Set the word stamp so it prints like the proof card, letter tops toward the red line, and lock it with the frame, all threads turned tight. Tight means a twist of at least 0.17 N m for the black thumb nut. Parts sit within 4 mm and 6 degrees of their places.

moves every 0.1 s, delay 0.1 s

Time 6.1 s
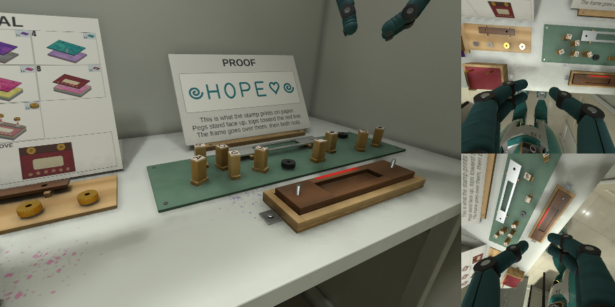C522 R546491336482598490585510448030t500476645i512523646m488523646e614462303 L475484307500600501591500542034t500526645i512475646m488475646e416444265

R487501509505478500500e488493510
R488501509505478499500e488490509
R489500508505479498500e489491508
R490499507504480498500e490491507
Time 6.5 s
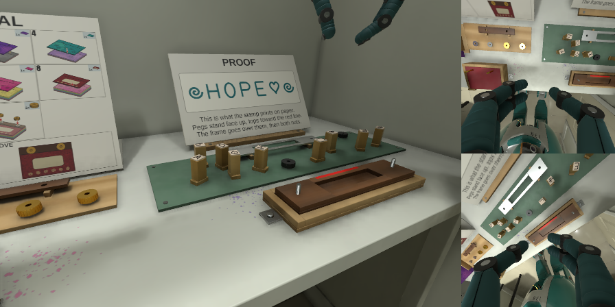C522 R540492340486599491597512480030t500476645i512523646m488523646e608459307 L475484307500600501591500542034t500526645i512475646m488475646e415444265

R491500507504482498500e489491507
R492498507504483498500e490491506
R493497507504484498500e491489505
R494498506503485498500e492489504
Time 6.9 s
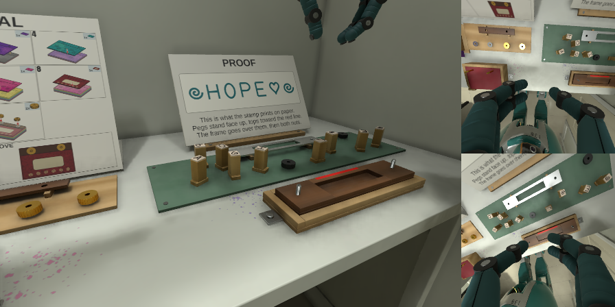C522 R537492343492599494599509508030t500476645i512523646m488523646e604456310 L475484307500600501591500542034t500526645i512475646m488475646e416444265

R495497506503486498500e493490504
R496497505503488497500e493492504
R497498504503489497500e494493503
R497497504502490498500e495492501 Le499499499
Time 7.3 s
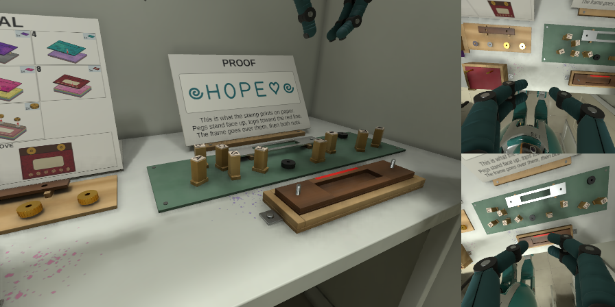C522 R535490346496600497596504528030t500476645i512523646m488523646e600452312 L475484307500600500591500542034t500526645i512475646m488475646e415445265

R498497504502492498500e496492500
R499498503502494498500e495493501
R499497502501495499500
R499499502501496499500
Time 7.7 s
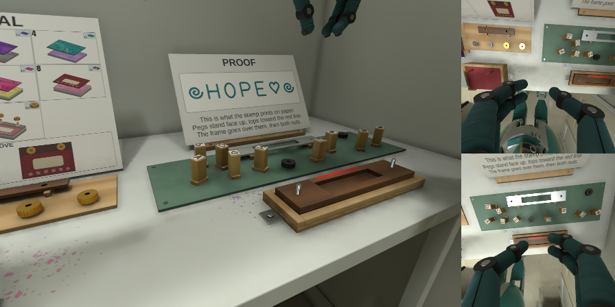C522 R534489348499600499592501539030t500476645i512523646m488523646e598448313 L475484307500600500591500542034t500526645i512475646m488475646e415444265

hold
R500499500500499500500
R500499500
hold
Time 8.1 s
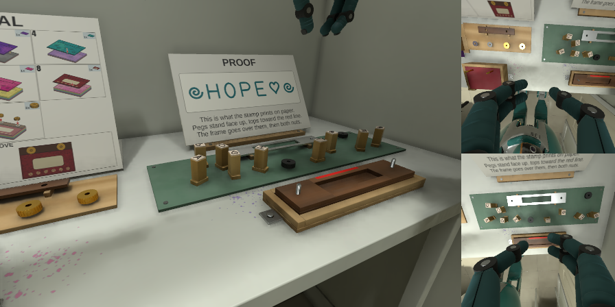C522 R534489348500600500591500542030t500476645i512523646m488523646e597448313 L475484307500600500591500542034t500526645i512475646m488475646e415444265

hold
R508505504500509500500 L491500496e491496494
R516511508500520500500 L479500490e480491486
R526517512500532500500 L464499483e467493477
R534521517500542500500 L453499478
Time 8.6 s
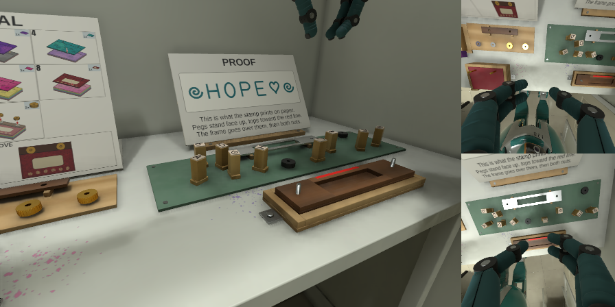C522 R537491350500600500596500529030t500476645i512523646m488523646e599448312 L471484305500600501591500542034t500526645i512475646m488475646e411442262

R540524519500548500500 L447500475
R541526520501550500500 L447501474
R541525520501550500500 L452500477
R541525519500550500500 L459500481
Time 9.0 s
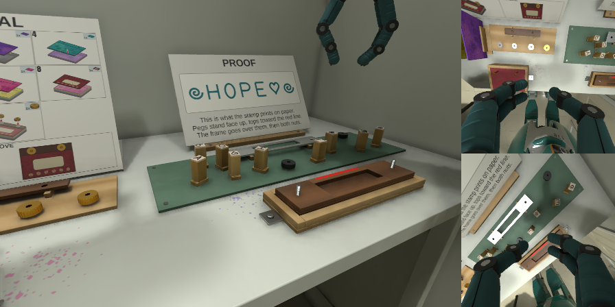C522 R553501358500600500592500461030t500476645i512523646m488523646e607450307 L449484295500600501591499542034t500526645i512475646m488475646e393444247

R541525520500550500500 L471500487
R540525520500550500500e504502497 L482500492
R540526520500550499500 L491500496
R538526519501549499500
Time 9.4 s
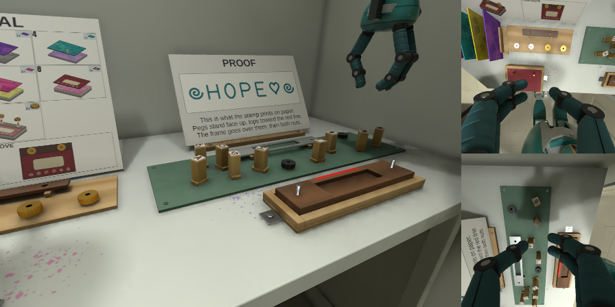C522 R571513367499600499540500408030t500476645i512523646m488523646e611452304 L435484288500600501591499542034t500526645i512475646m488475646e384445236

R530529514501544499500
R520530509501536500500
R511526505501523500500 L500500500
R504519503500511500500
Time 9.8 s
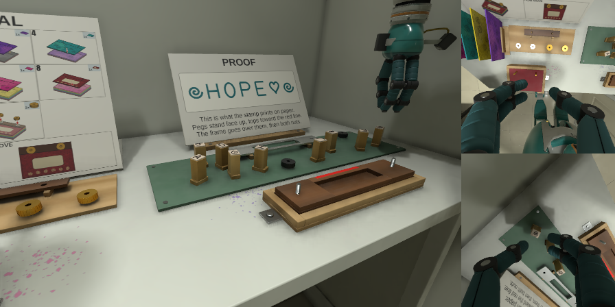C522 R584525373500600500475500403030t500476645i512523646m488523646e611455305 L435484288500600501591500542034t500526645i512475646m488475646e384445236

R501510501500504500500
hold
hold
hold
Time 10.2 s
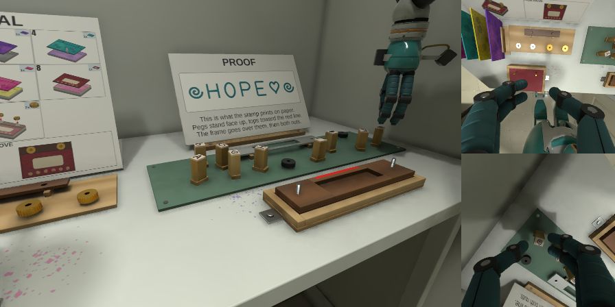C522 R585530374500600500465500406030t500476645i512523646m488523646e611457305 L435484288500600501591500542034t500526645i512475646m488475646e384445236

R500505499
R499510498500501500500
R499514499
R500515500
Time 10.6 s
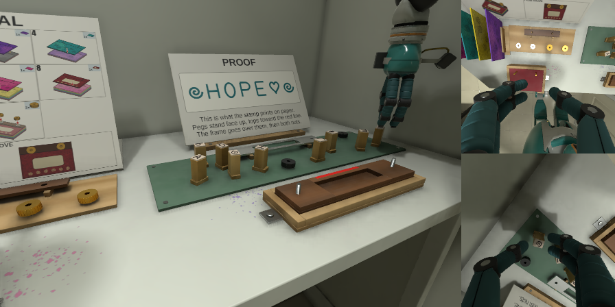C522 R585532374500600500465500406030t500476645i512523646m488523646e611457305 L435484288500600501591500542034t500526645i512475646m488475646e384445236

R500513500
R500509499
R500505500
hold
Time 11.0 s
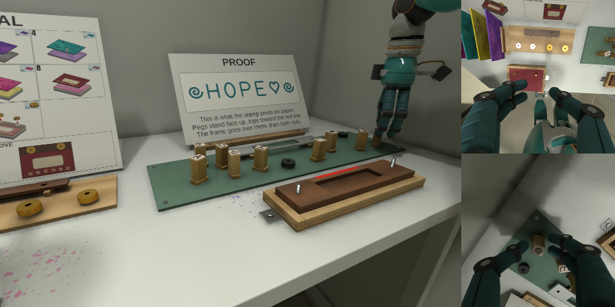C522 R585537373500600500465500407030t500476645i512523646m488523646e610459306 L435484288500600501591500542034t500526645i512475646m488475646e384445236

R500500500
hold
Rt500504500i500496500m500496500
Rt500508500i500493500m500493500
Rt500503499i500497499m500497499
Rt500502500i500498500m500498500
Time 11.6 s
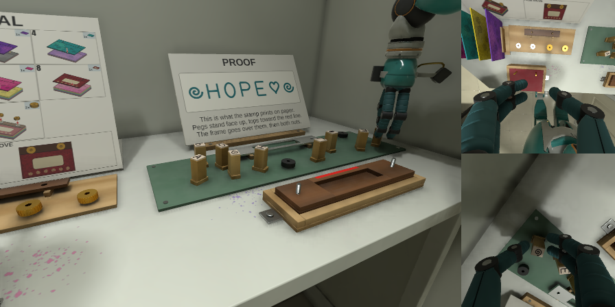C522 R585538373500600500465500406024t500479645i512520646m488520646e610459306 L435484288500600501591500542034t500526645i512475646m488475646e384445236

Rt500504500i500496500m500496500
Rt500504501i500497501m500497501
Rt500504500i500496500m500496500
Rt500501500i500499500m500499500
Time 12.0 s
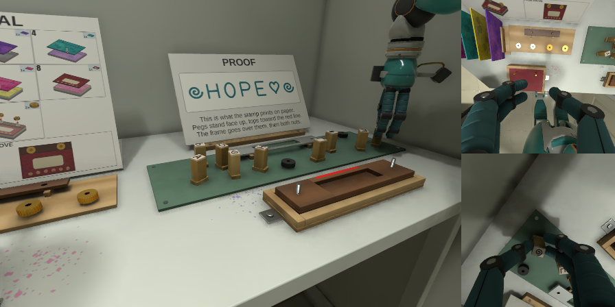C522 R585538373500600500465500406015t500484646i512516647m488516647e610459306 L435484288500600501591500542034t500526645i512475646m488475646e384445236

Rt500503498i500498499m500497499
hold
R500498500t500505498i500497499m500496498
R500489500t500504499
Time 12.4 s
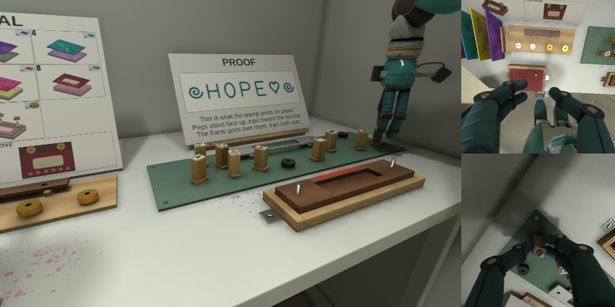C522 R585538373500600500465500406013t500485645i512514646m488516647e610459306 L435484288500600501591500542034t500526645i512475646m488475646e384445236

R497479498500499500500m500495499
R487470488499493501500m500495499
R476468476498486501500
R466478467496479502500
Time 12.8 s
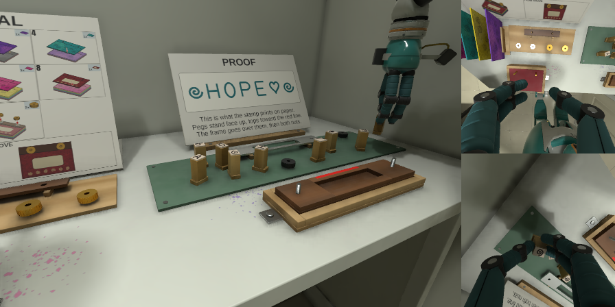C522 R581527370499600499472499404012t500486645i512512646m488516647e612456304 L435484288500600501591500542034t500526645i512475646m488475646e384445236

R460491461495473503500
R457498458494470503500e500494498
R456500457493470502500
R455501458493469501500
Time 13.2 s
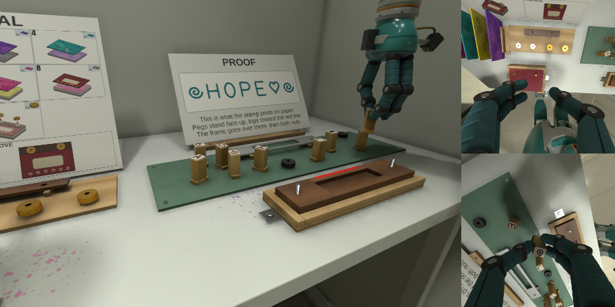C522 R564523352498600492512492401012t500486645i512512646m488516647e614452301 L435484288500600501591500542034t500526645i512475646m488475646e384445236

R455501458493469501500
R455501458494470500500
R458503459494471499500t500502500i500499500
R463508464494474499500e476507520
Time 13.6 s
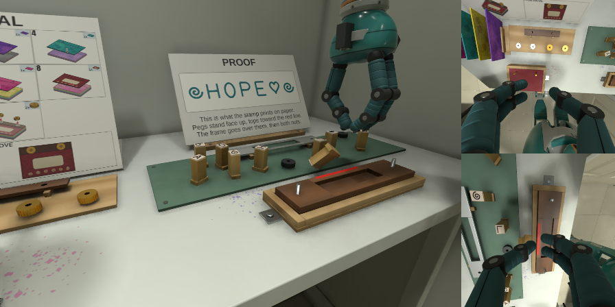C522 R545524333504598483554483418007t500488644i512512646m488512646e608454307 L435484288500600501591500542034t500526645i512475646m488475646e384445236

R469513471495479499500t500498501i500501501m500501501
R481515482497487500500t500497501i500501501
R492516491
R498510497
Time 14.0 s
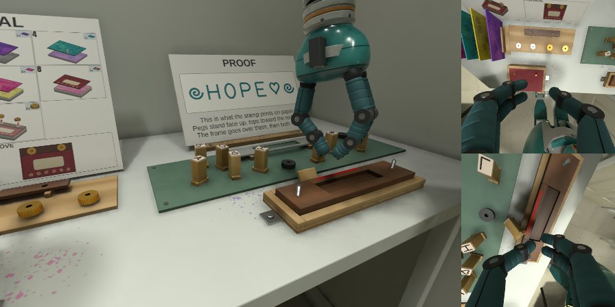C522 R534530322510597479574478436009t500487645i512512646m488513646e599459314 L435485288500600501591500542034t500526645i512475646m488475646e384445236

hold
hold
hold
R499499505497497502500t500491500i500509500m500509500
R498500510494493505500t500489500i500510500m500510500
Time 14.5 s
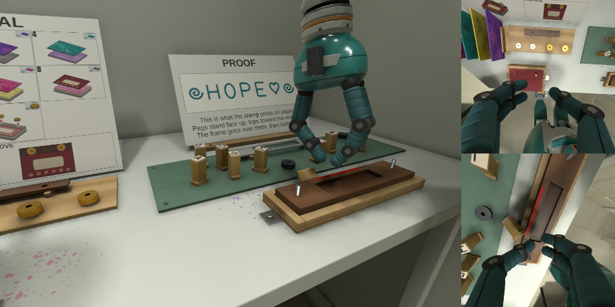C522 R534531322510597479574479436009t500486645i512513646m488513647e599460314 L435484288500600501591500542034t500526645i512475646m488475646e384445236

R497502516489488509500i500509500
R497503522484484512500
R496506525481483513500
R495509524481482512500
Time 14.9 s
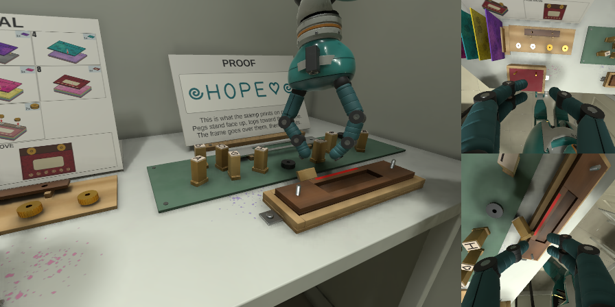C522 R533532328503593464586479453029t500476645i512522646m488522647e596463316 L435484288500600501591500542034t500526645i512475646m488475646e384445236

R496511520483484510500
R497510516486486507500
R498508511489490504500
R498506507493493502500
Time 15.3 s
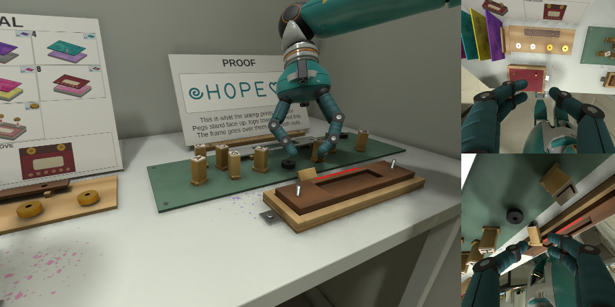C522 R531536337501581441597484479030t500476645i512523647m488523647e584472322 L435484288500600501591500542034t500526645i512475646m488475646e384445236

R499503504497497501500
hold
hold
hold
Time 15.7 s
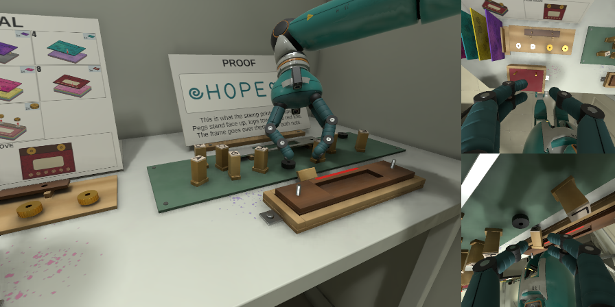C522 R530537339503577436598485486030t500476645i512523647m488523647e579476323 L435484288500600501591500542034t500526645i512475646m488475646e384445236

R501505497500500500500
R501510495
R501513493
R500512492
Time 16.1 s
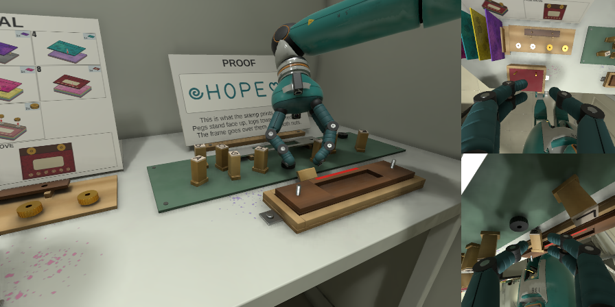C522 R531540337503577436598485486030t500476645i512523647m488523647e579476323 L435484288500600501591500542034t500526645i512475646m488475646e384445236

R500511493
R501508495
hold
Rt500500501
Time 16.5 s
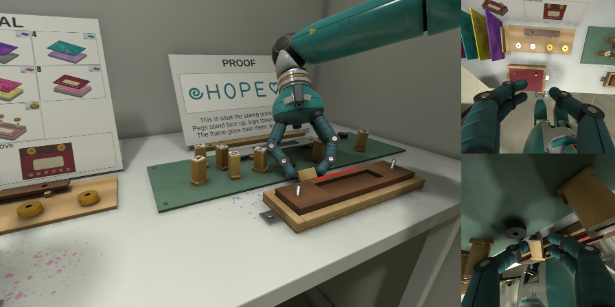C522 R531544334503577436598485486030t500476645i512523647m488523647e581478322 L435484288500600501591500542034t500526645i512475646m488475646e384445236

R500501500
hold
Rt500503500i500496500m500496500
Rt500511500i500488500m500488500
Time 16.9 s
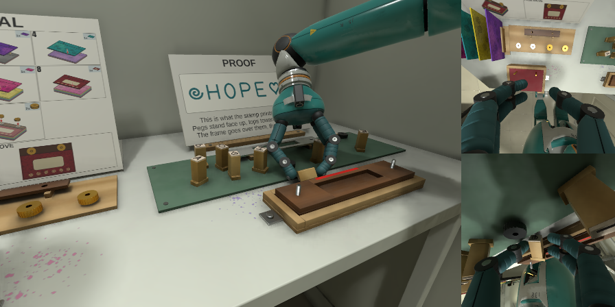C522 R531544334502577436598485486029t500477645i512523647m488523647e581478322 L435484288500600501591500542034t500526645i512475646m488475646e384445236

Rt500503499i500498499m500498499
Rt500506499i500496499m500496499
Rt500505498i500497498m500495498
Rt500504499i500497499m500496499
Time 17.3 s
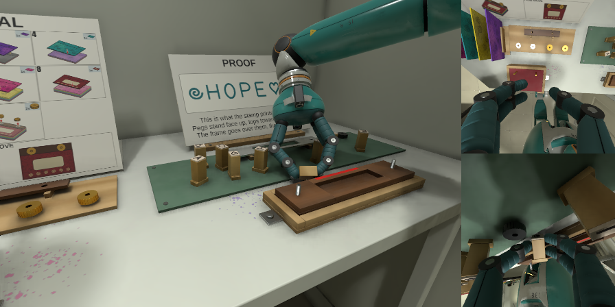C522 R531544334503577436598485486018t500483645i512517646m488518646e581478322 L435484288500600501591500542034t500526645i512475646m488475646e384445236

R500498500t500502500i500498500m500497500
R499489503i500497500
R499479506501500500500t500503499
R498469507509501500500m500497499
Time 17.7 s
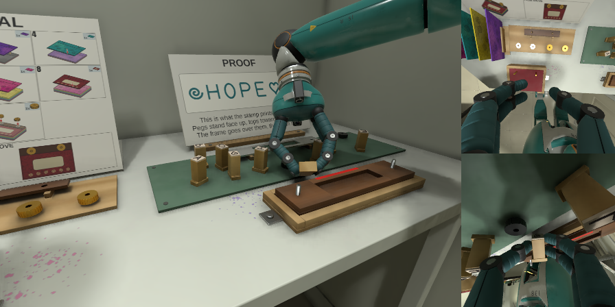C522 R531541335503577436598485486017t500483645i512516646m488517647e581478322 L435484288500600501591500542034t500526645i512475646m488475646e384445236

R497464506518502500500t500504499
R491467498526503499500
R484476489531505497500
R478484482535505496500e514473492
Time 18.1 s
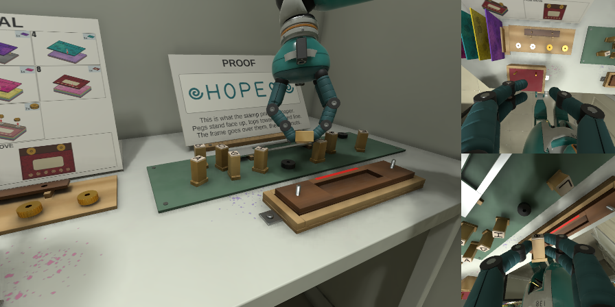C522 R528528336502593462597489479016t500483645i512516646m488517647e588467320 L435484288500600501591500542034t500526645i512475646m488475646e384445236

R476491478535505495500
R475496475535505494500
R474498474535505493500
R474500474534505492500t500504498i500497499m500496499
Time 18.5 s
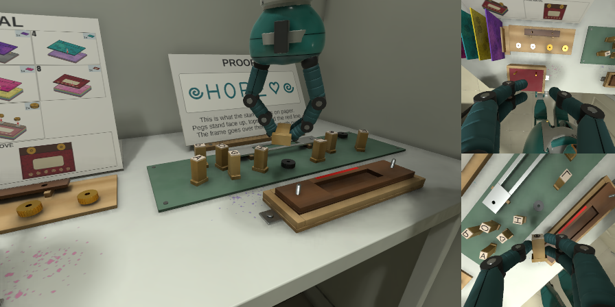C522 R518524328509599514595496468016t500484646i512516646m488517647e589458319 L435484288500600501591500542034t500526645i512475646m488475646e384445236

R474501474534506491500t500505498i500496499e423503518
R474503475534506490500m500495499e404496511
R475505477533505490500e394494497
R478509479531505489500e392491481
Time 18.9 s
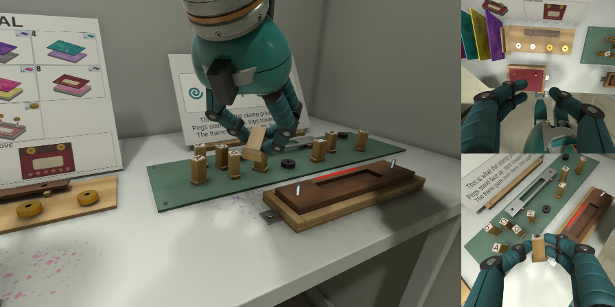C522 R507525318524577559592502460016t500484645i512516646m488516647e557458326 L435484288500600500591500542034t500526645i512475646m488475646e384445236

R481513482529504489500t500505498e396489465
R485518485527504489500e404497453
R490523490526504489500e420513449
R494524494522504490500e439523451
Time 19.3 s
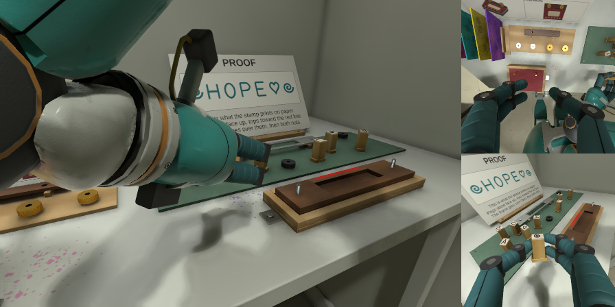C522 R501530312538540583590505456016t500484645i512516646m488516647e512455312 L435484288500600500591500542034t500526645i512475646m488475646e384445236

R496520497514502493500m500496499e461518463
R499515498506501497500m500496498e480510478
R500508499t500504499e493504492
Ri500497499m500497499
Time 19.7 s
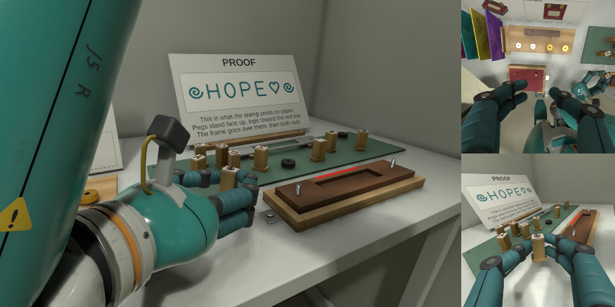C522 R500537311544520588589506454016t500484645i512516646m488516647e494463296 L435484288500600501591500542034t500526645i512475646m488475646e384445236

hold
hold
R500490500t500504499e497486495
R502480500e494473488
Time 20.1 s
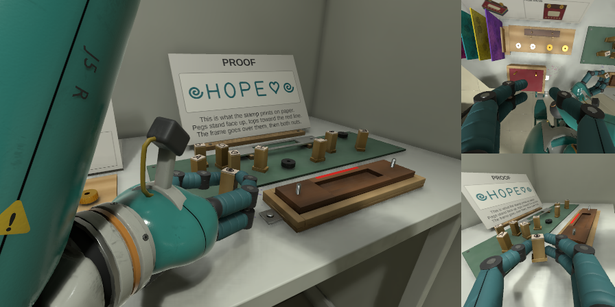C522 R500537310544521587589506454016t500484645i512516646m488517647e493463295 L435484288500600501591500542034t500526645i512475646m488475646e384445236

R510473502502502498500e494466485
R521472504503504496500e496467485
R532481505504506495500e497479489
R539492507504506495500e500495498
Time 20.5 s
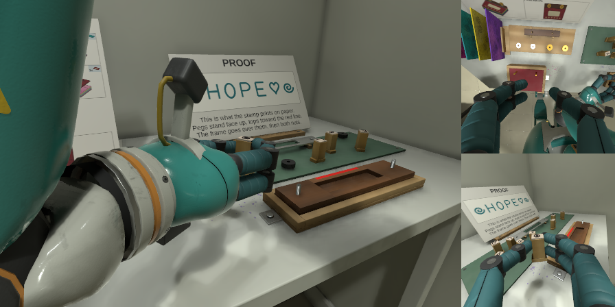C522 R506526312548516586587504451016t500483646i512516646m488517647e491450290 L435484288500600501591500542034t500526645i512475646m488475646e384445236

R540501507504505496500e503507507
R536505507504505496500
R529511505503505497500
R520517503502504497500
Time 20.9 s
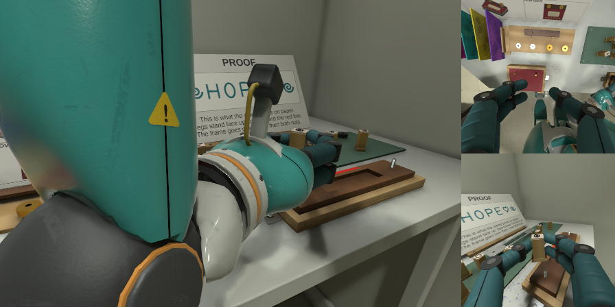C522 R523526315555507583583502445016t500483646i512516646m488517647e492451291 L435484288500600501591500542034t500526645i512475646m488475646e384445236

R511518502502502498500
R504517501
R501514500
R500510500
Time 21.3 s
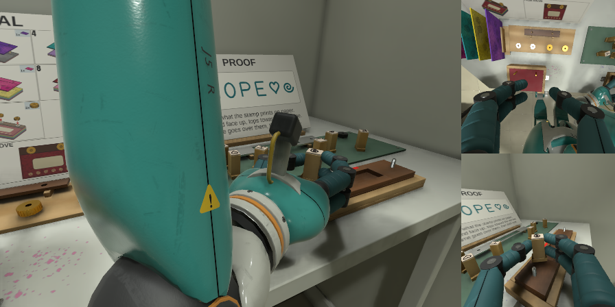C522 R527534315557504582582501443016t500483646i512516646m488517647e492460293 L435484288500600501591500542034t500526645i512475646m488475646e384445236

R500506500
hold
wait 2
Rt500502499i500499499m500498499
Rt500499500i500499500m500499500
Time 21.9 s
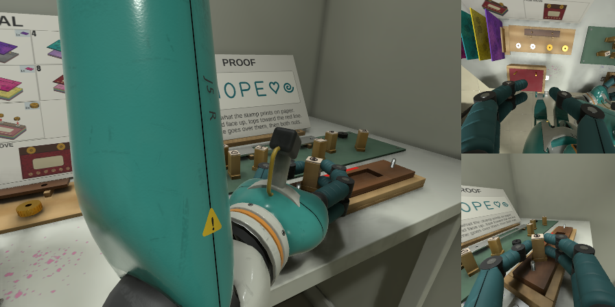C522 R527536315557504582582501443016t500483646i512516646m488517647e492463293 L435484288500600501591500542034t500526645i512475646m488475646e384445236

Rt500498500i500502500m500502500
Rt500497500i500503500m500503500
Rt500496500i500505500m500505500
Rt500494500i500505500m500505500
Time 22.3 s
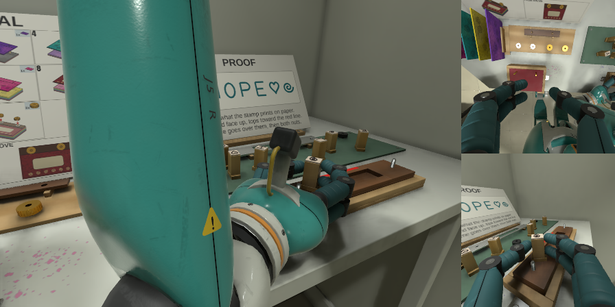C522 R527536315557504582582501443019t500481646i512517646m488518647e492463293 L435484288500600501591500542034t500526645i512475646m488475646e384445236

Rt500496500i500504500
hold
hold
hold
R499496499
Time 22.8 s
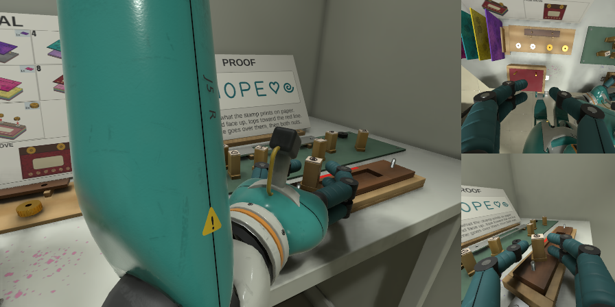C522 R527536315557504582582501443030t500476646i512523646m488523647e492463293 L435484288500600501591500542034t500526645i512475646m488475646e384445236

R497489496499501501500
R497486496493502506500
R499488498484503514500
R500490500478504520500
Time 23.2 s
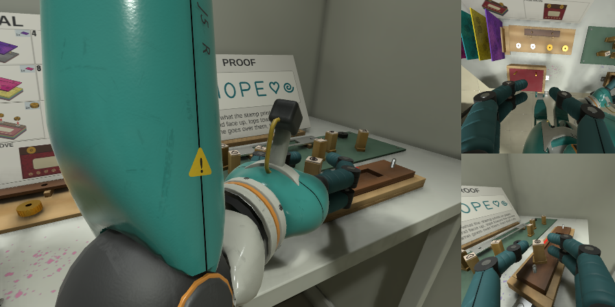C522 R526532314558515580581502441030t500476646i512523646m488523647e493457294 L435484288500600501591500542034t500526645i512475646m488475646e384445236

R500491501476505522500
R500492501475505522500
R501492502475504522500
R502492503476504523500
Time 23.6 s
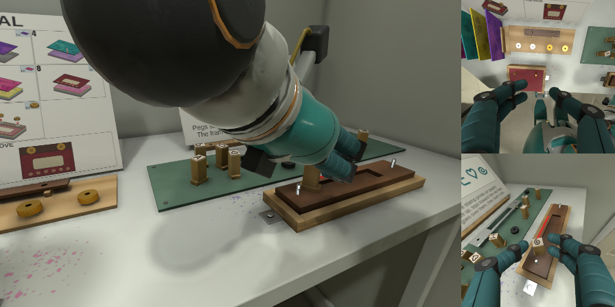C522 R526529314551560562575505434030t500476646i512523646m488523647e514432305 L435484288500600501591500542034t500526645i512475646m488475646e384445236

R503492504475505523500
R504492504475505523500
R505493505475505523500e596498498
R504495506477504521500e587512495
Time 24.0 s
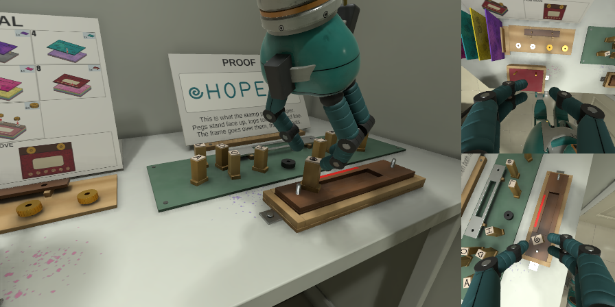C522 R526527314528591530569503427030t500476646i512523646m488523647e555420312 L435484288500600501591500542034t500526645i512475646m488475646e384445236

R503496506480503519500e576527495
R504498504484503514500e558531496
R504499503489502510500e537523495
R502500502493501506500
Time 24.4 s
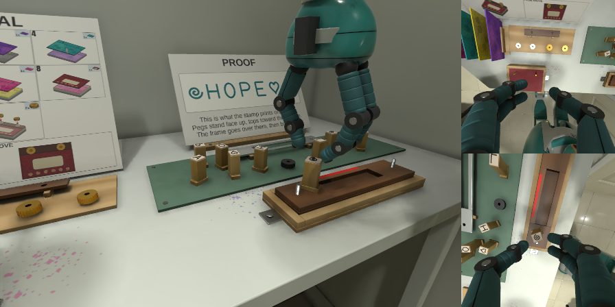C522 R527525316504600503564500423030t500476646i512523646m488523647e587429310 L435484288500600501591500542034t500526645i512475646m488475646e384445236

hold
hold
hold
hold
R500505500500502500500
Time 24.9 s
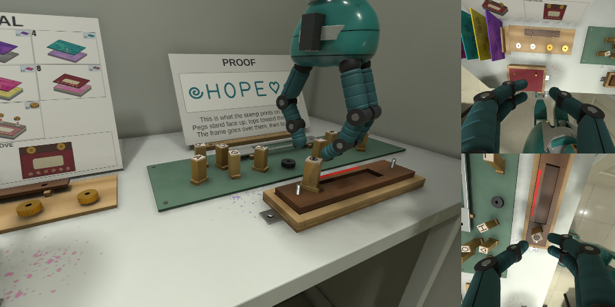C522 R527525316500600499564499423030t500476646i512523646m488523647e592432309 L435484288500600501591500542034t500526645i512475646m488475646e384445236

R499510500501504500500e500506504
R499514501e500510506
R499515500500501500500e499509506
R500512500
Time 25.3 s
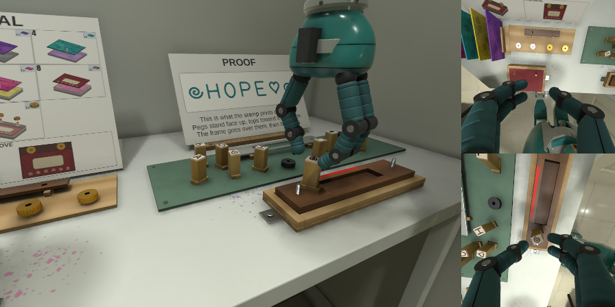C522 R527529316500600499561499421030t500476646i512523646m488523647e592434311 L435484288500600501591500542034t500526645i512475646m488475646e384445236

R500509500
hold
hold
hold
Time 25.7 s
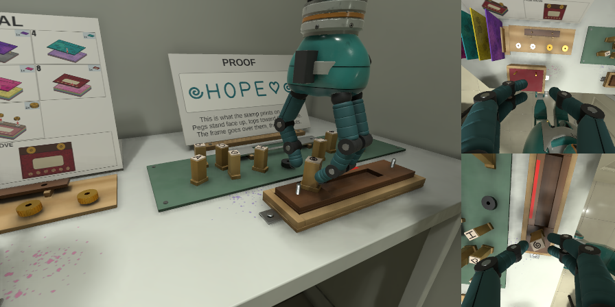C522 R526533316500600499561499421030t500476646i512523646m488523647e591436312 L435484288500600501591500542034t500526645i512475646m488475646e384445236

Rt500506500i500492500m500495500
Ri500490500
Rt500506500i500495500m500495500
Rt500506500i500495500m500495500
Rm500495500
